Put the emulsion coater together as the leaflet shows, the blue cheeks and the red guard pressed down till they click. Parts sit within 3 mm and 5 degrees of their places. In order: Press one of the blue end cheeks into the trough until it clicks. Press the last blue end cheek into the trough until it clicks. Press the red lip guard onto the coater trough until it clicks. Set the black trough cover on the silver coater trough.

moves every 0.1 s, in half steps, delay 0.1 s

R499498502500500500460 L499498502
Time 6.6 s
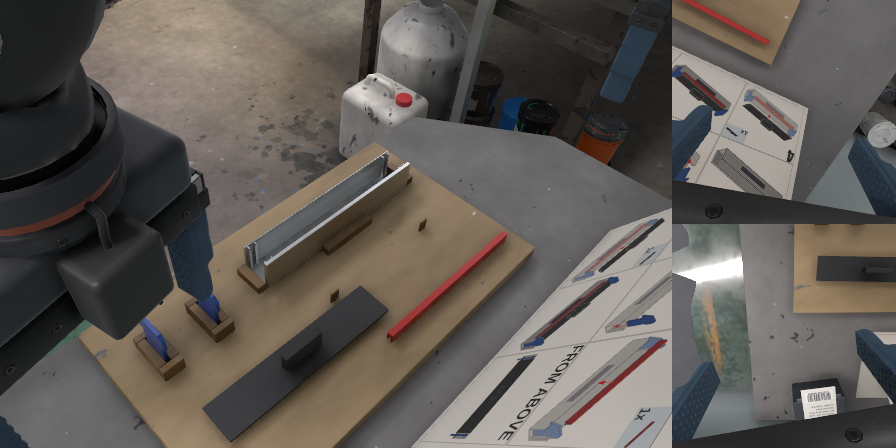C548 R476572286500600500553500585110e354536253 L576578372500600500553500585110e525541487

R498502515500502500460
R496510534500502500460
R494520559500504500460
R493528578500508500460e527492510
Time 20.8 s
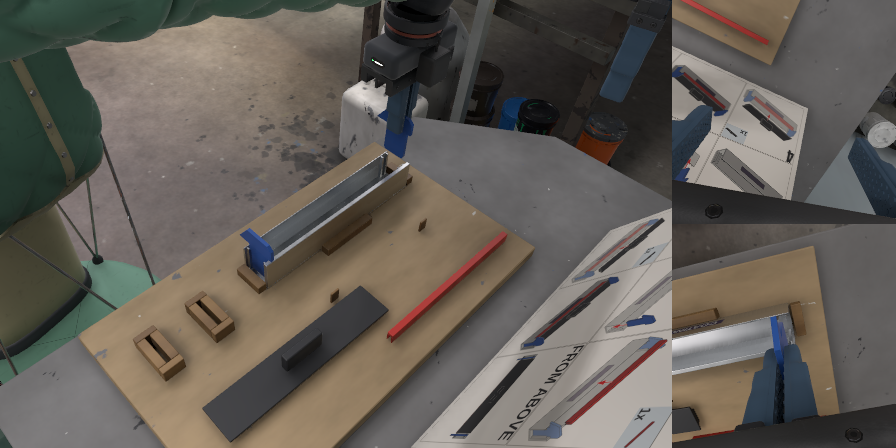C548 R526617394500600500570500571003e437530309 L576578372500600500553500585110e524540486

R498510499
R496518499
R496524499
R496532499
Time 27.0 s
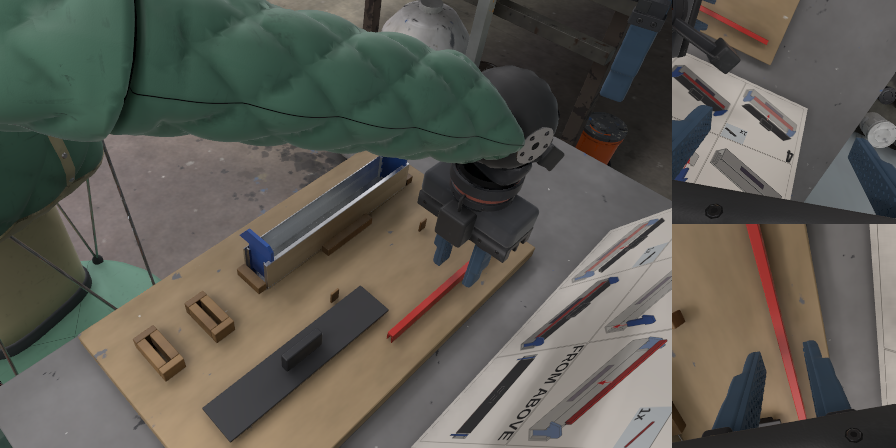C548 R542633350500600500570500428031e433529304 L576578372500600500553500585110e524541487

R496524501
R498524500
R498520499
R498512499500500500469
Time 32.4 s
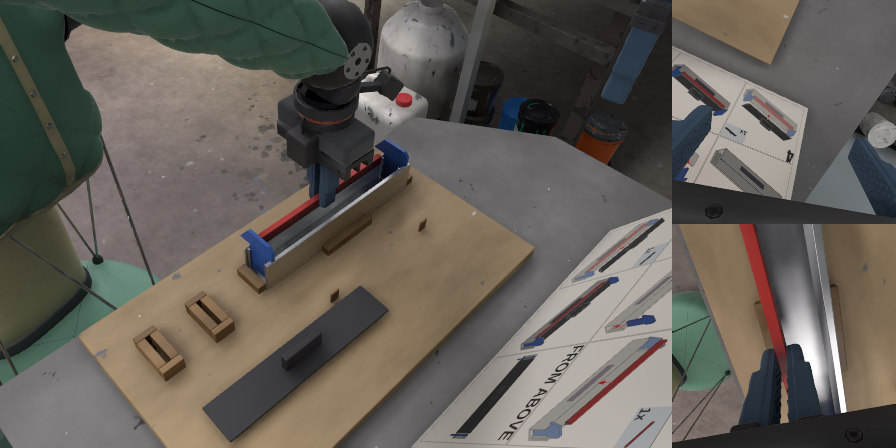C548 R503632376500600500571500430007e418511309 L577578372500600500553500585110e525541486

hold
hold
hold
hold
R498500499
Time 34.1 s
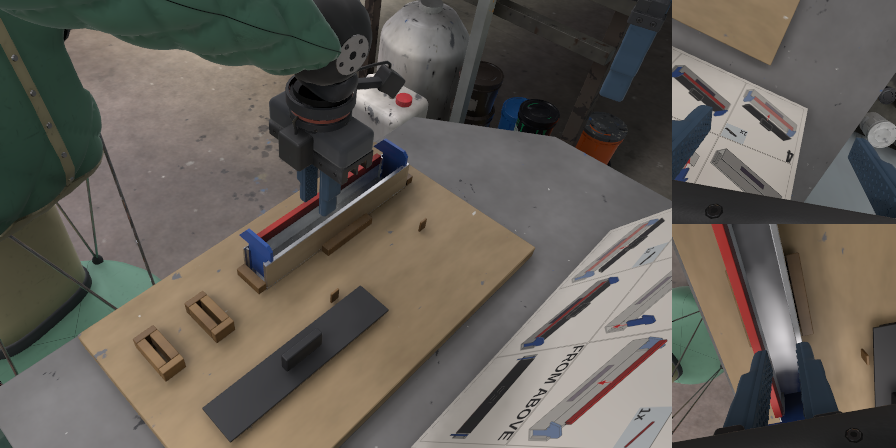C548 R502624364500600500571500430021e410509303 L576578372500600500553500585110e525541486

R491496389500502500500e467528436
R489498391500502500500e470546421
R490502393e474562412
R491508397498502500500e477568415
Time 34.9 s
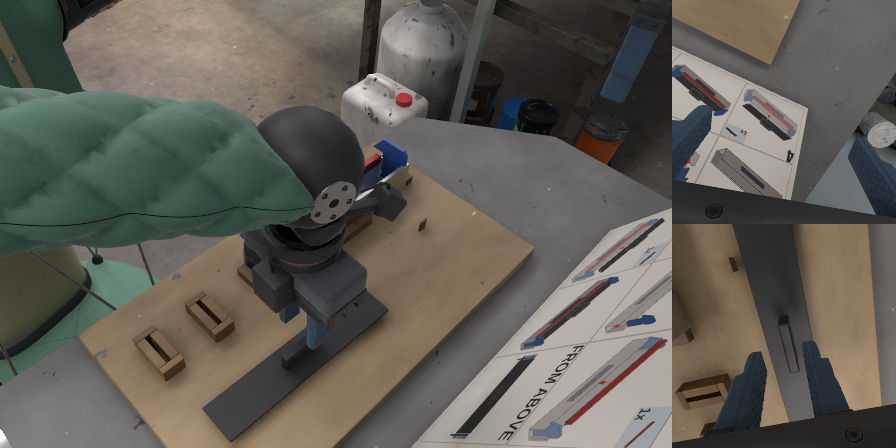C548 R499628326500600500569500428030e393525273 L576578372500600500553500585110e525541487

R498504499e514514497
Re514510499
hold
R498500499
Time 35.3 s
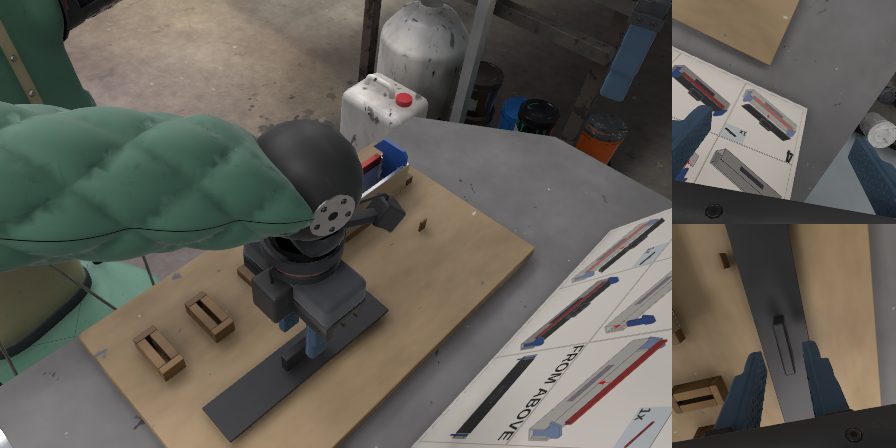C548 R499630325500600500569500428030e393527272 L576578372500600500553500585110e525541487

R498510499
R496518499502502500500
R496526501
R496528499e521536486
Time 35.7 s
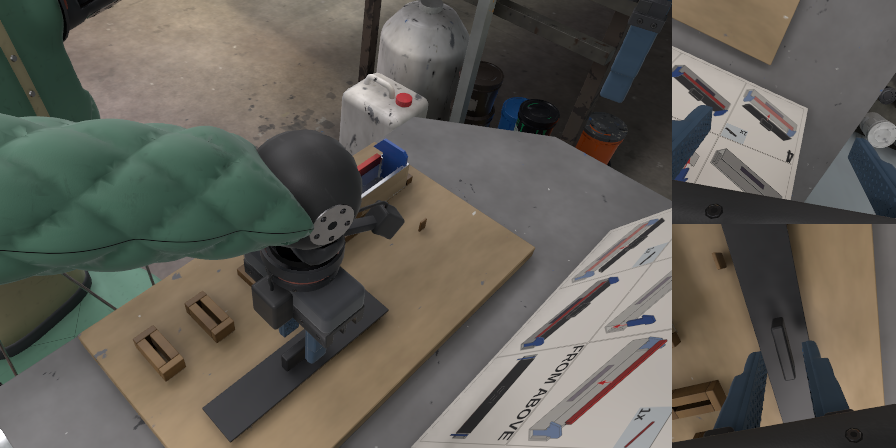C548 R499632325500600500569500427030e394527271 L576578372500600500553500585110e525541487

R498522499e522542480
R498514499500500500470e517542479
R498506500e516530488
R496502501e513520495
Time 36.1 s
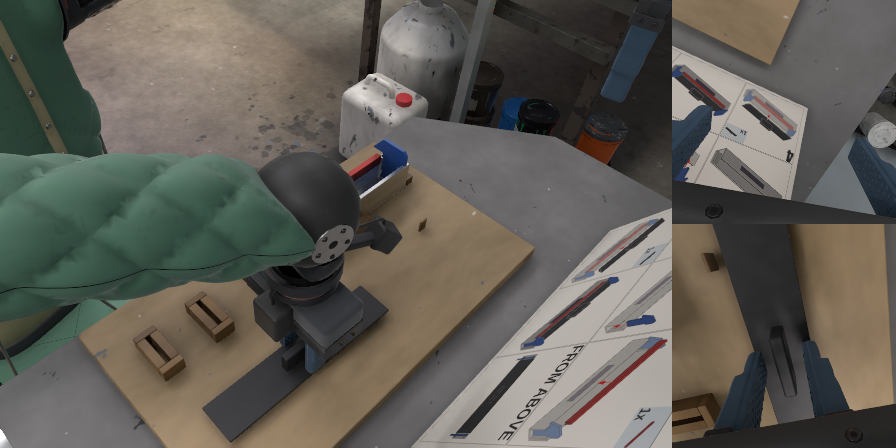C548 R499637325500600500569500427020e396533268 L576578372500600500553500585110e525541487

R498498500
hold
R498498499
hold
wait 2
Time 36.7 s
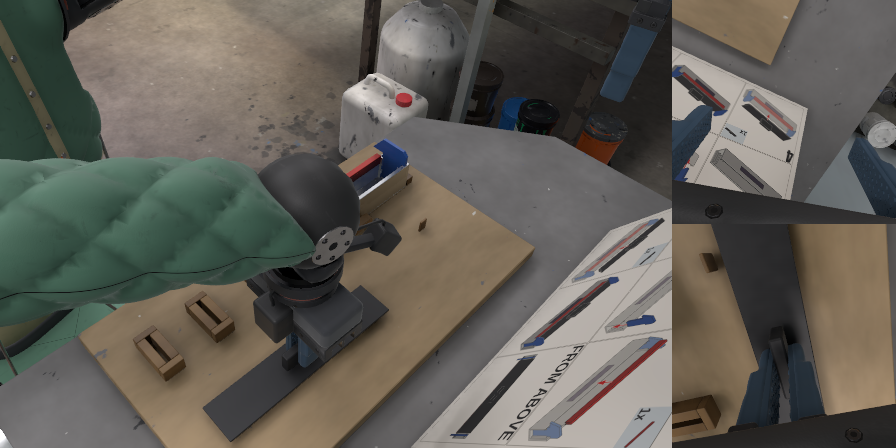C548 R499637325500600500569500427009e396534267 L576578372500600500553500585110e525541487

R496476501
R497450503
R498418509
R500402516500498498500e494470518
R502400532e502466526
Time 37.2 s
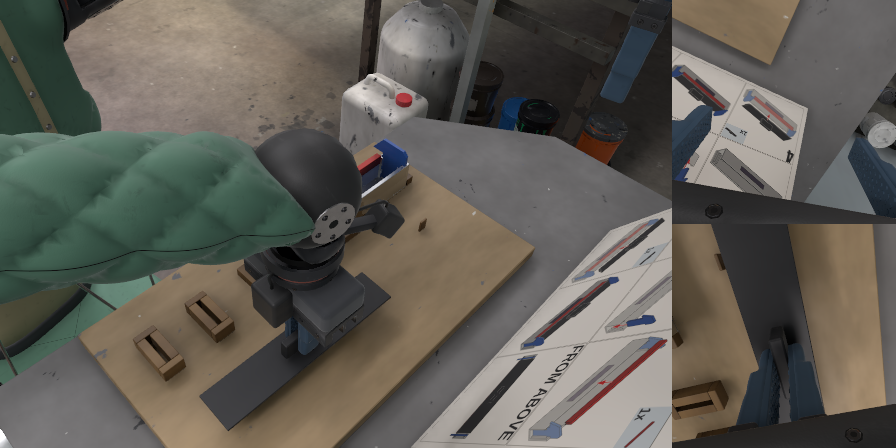C548 R499629325500600500569500427009e393531268 L576578372500600500553500585110e525541487

R504414549e517470533
R507444568e536480538
R511464586e550482545
R513484602500498500500e565486552
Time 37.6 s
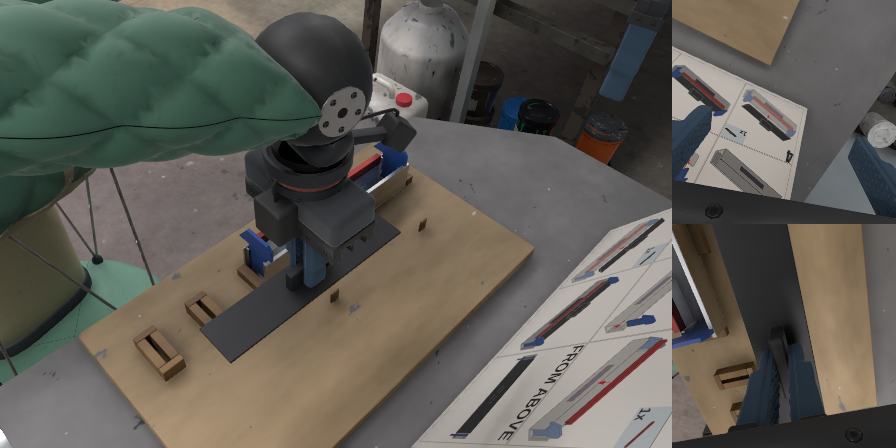C548 R500612335501600500569500428009e393523274 L576578372500600500553500585110e525541487

R513492608e568490557
R512500613e571494561
R511504609e570498559
R509520595502498500500e569506553
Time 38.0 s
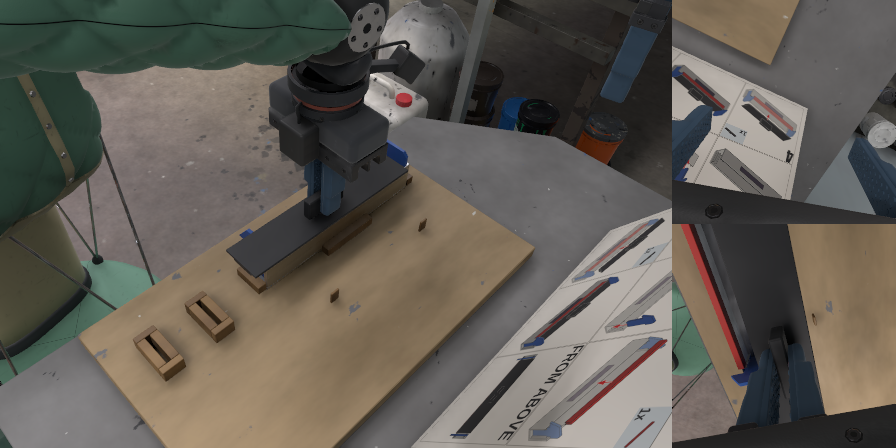C548 R504611356500600500570499429009e404519286 L577578372500600500553500585110e525541487

R507536579e565514546
R503544547
R501538520
R497520503
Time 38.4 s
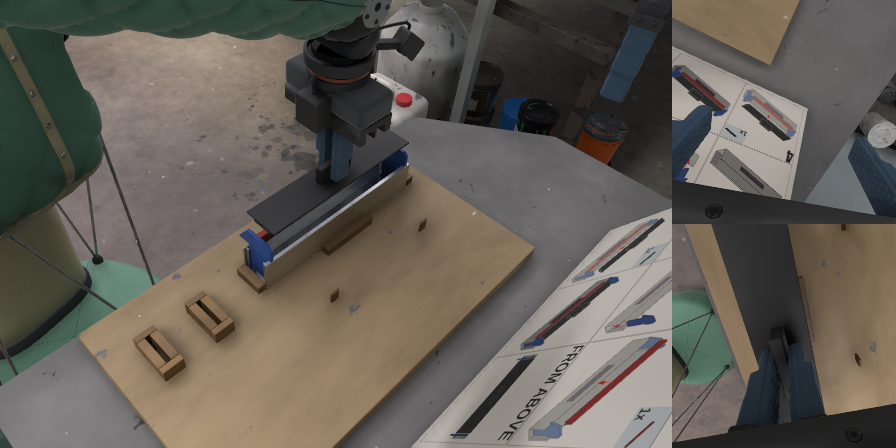C548 R506617373500600500571500429009e415518295 L576578372500600500553500585110e525541486

R496504499
hold
hold
R498504500499500502500
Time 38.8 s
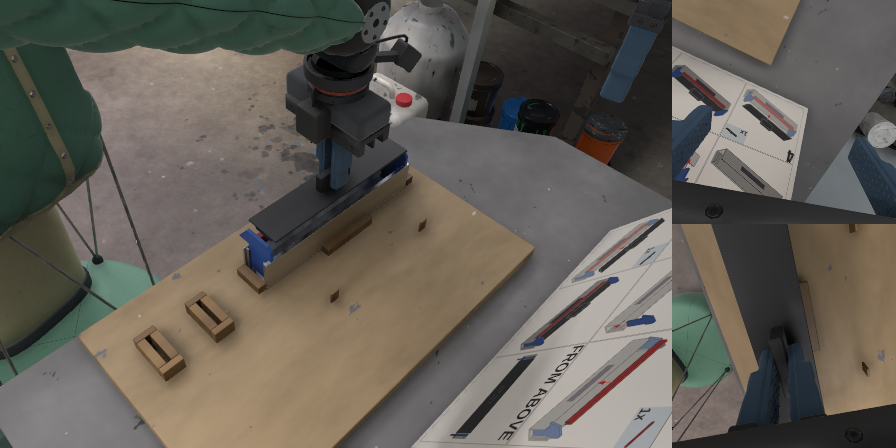C548 R506620373500600500571500429009e416519295 L576578372500600500553500585110e524541486

R498512499497500503500
R498520499497500503500
R496524499
R496524499498500500500
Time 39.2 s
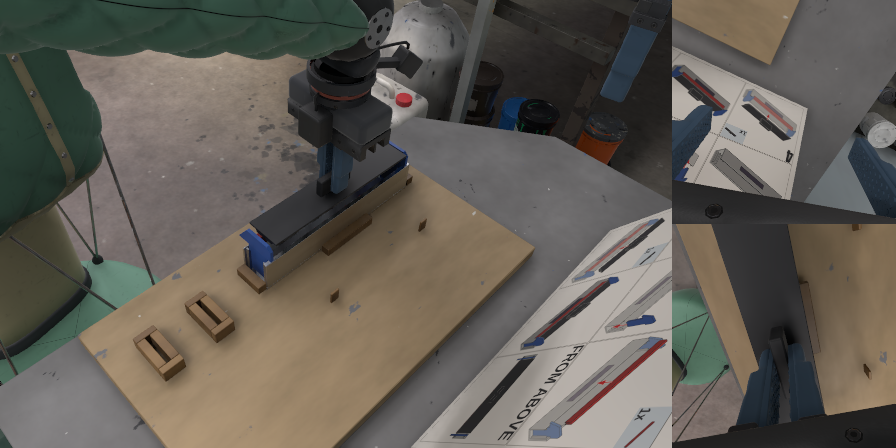C548 R506623373499600499571500429009e418520296 L577578372500600500553500585110e525541486

R495516497
R498506500
R500500502
R500500502501500498500
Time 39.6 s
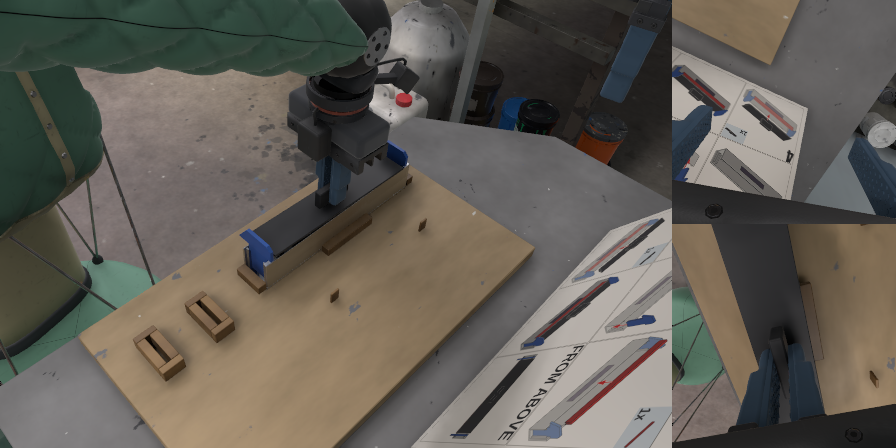C548 R506627373498600498571500429009e420522297 L576578372500600500553500585110e524541486

R498502500505500497500
R498502499
R495500497
R496500499
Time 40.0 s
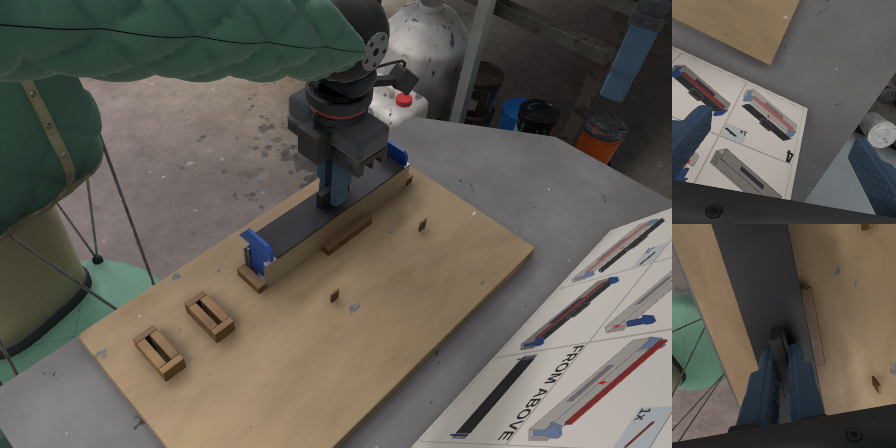C548 R506628373500600500571500429009e419523295 L576578372500600500553500585110e524541486

hold
hold
hold
R498500499500500500521
hold
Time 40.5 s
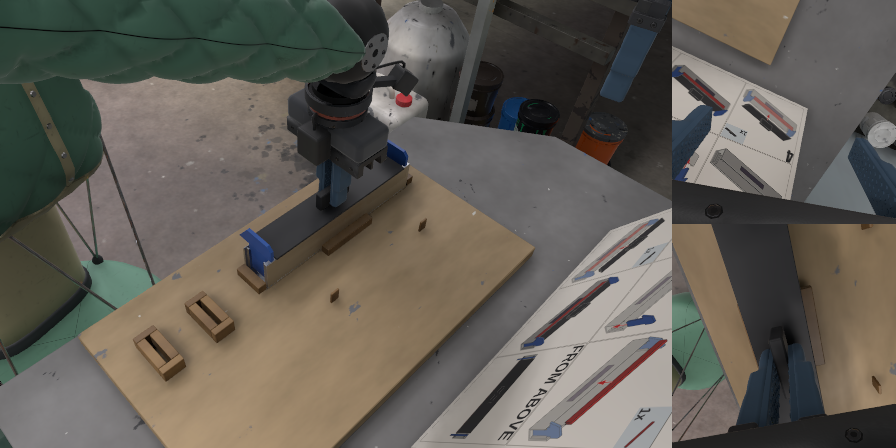C548 R506628373500600500571500429009e419523295 L576578372500600500553500585110e525541486

hold
hold
hold
R496496501
R496492501
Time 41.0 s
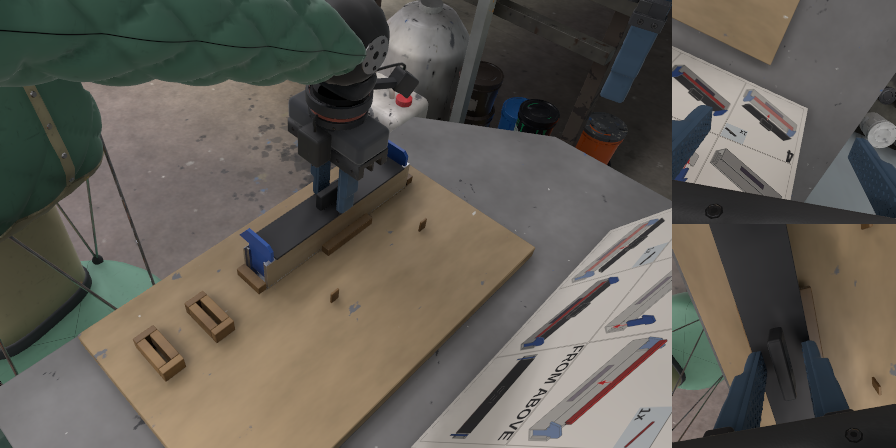C548 R506629373500600500571500429030e419523295 L576578372500600500553500585110e525541486

R496478501e505498505
R498460499
R498436499
R498418499
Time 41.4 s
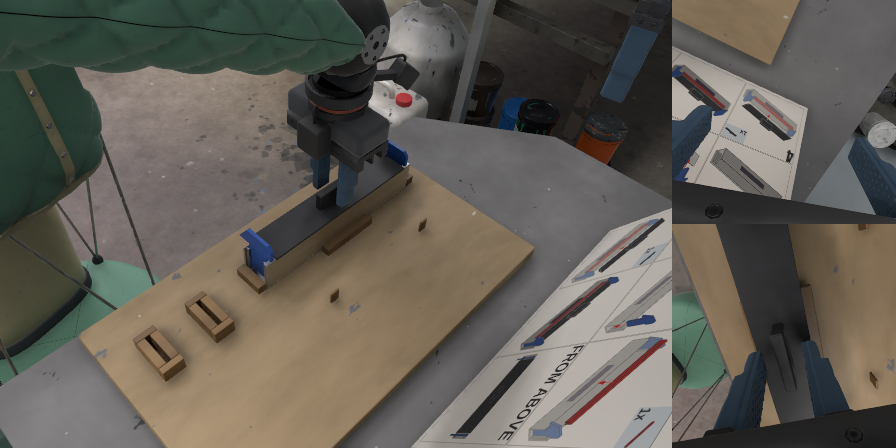C548 R506623373500600500571500429030e417520295 L576578372500600500553500585110e525540487

R496408501e482484502
R496410501e483482506
R498424500
R498444499
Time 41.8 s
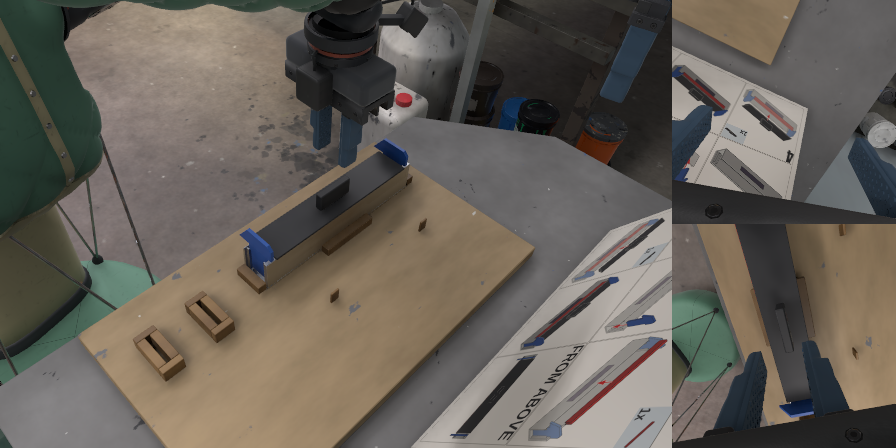C548 R506608373500600500571500429030e412515296 L576578372500600500553500585110e525541486

R498472499
R498488499
hold
hold
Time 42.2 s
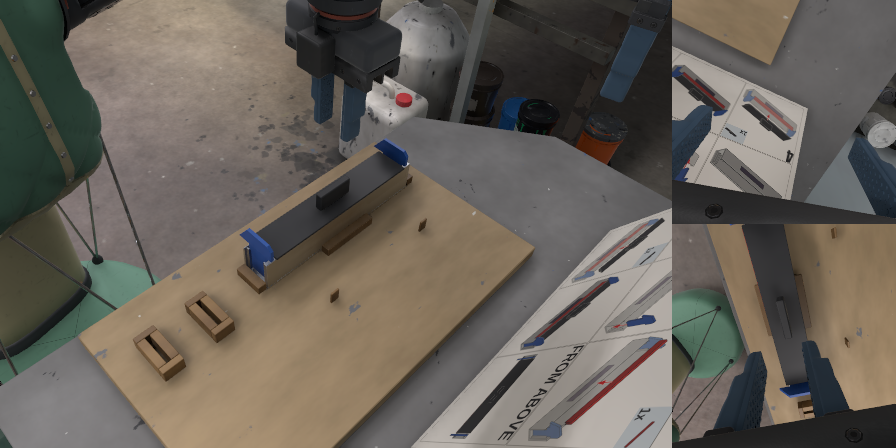C548 R506601373500600500571500429030e410514296 L576578372500600500553500585110e525541486

hold
hold
hold
hold
